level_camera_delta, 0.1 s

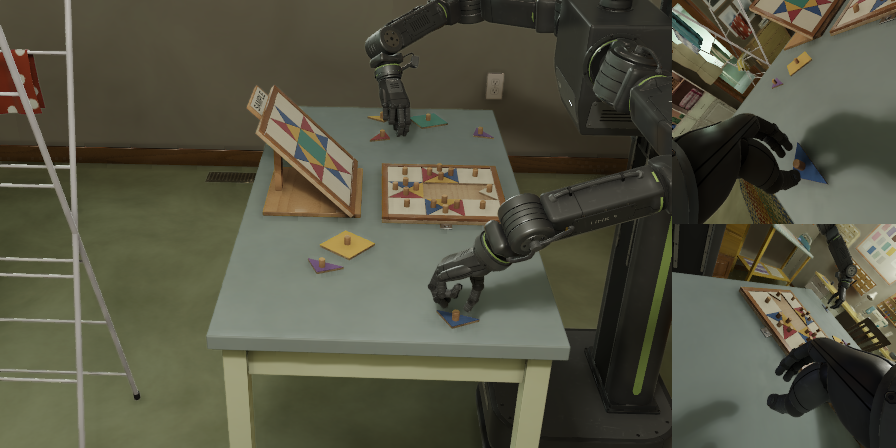R 150 740 1815, 0 100 -1, 25 0 -97, 25, tips 12 21 105, 20 58 105, 5 58 105, -8 34 55, -18 33 50. L 198 757 1117, 0 100 0, 89 0 -45, 24, tips 12 -21 104, 20 -58 105, 6 -58 105, -8 -33 56, -18 -33 50. Base. Camera 797, 0 48 88, 100 0 0

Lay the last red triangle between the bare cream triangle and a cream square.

R474502559500498500501t500501500i500500500m500501500r500500500l500500499 L500500500500500500501t500500500i500500500m500500500r500500500l500500500 B500500500
